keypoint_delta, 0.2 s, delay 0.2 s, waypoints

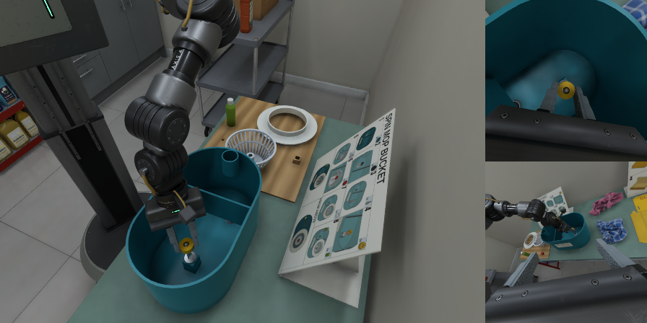R -466 245 262, 83 55 4, -15 30 -94, 110. L -125 579 288, 12 94 -32, -94 0 -34, 30. Base. Camera 705, 0 74 68, 100 0 0

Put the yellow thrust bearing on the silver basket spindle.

R501500500 L500541501528500509471500488 B500500500
